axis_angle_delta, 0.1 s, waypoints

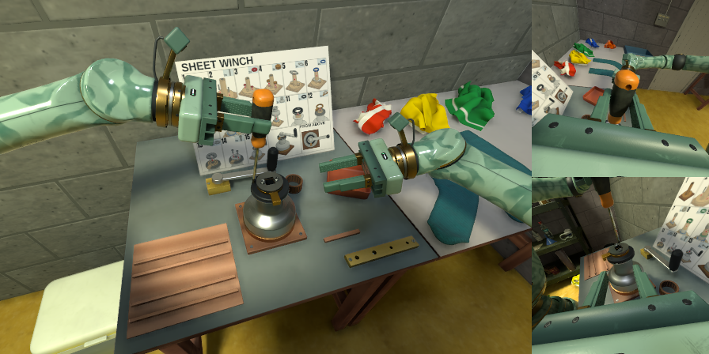R 541 -79 938, -11 96 -27, 99 11 -1, 44. L 526 51 1072, 24 -93 -28, -97 -24 -3, 33. Base. Head 6 46. Camera 181 9 1296, 69 7 -72, 10 -100 0

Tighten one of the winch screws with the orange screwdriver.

right position: 0.0 0.0 0.1; rotation: -0.39 -0.73 -0.56 0.4
left position: -0.2 -0.1 -0.3; rotation: -0.01 -0.06 -1.00 11.4; gripper: 2.3
base: 0.0 0.0 0.0
head: 0.1 0.0
